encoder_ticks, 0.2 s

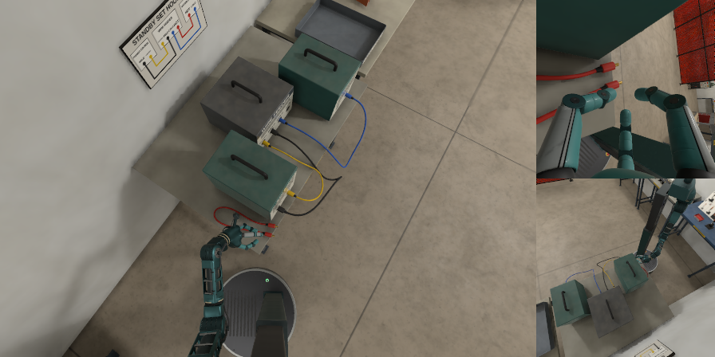R joints 85 8 92 -28 -65 136, -50 -425 891, -81 -8 -58, -38 83 41, 33, tips 0 -25 153, 21 12 153, -22 13 153. Torso joints 739. Base. Camera -134 -327 2102, 3 -29 -96, -100 0 -3
3016,2145,3097,1729,1308,3596,33,0,-25,153,21,12,153,-22,13,153,739,0,0,2048

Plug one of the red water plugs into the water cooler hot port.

3017,2220,2936,1665,1334,3730,33,0,-25,153,21,12,152,-23,13,152,739,0,0,2048
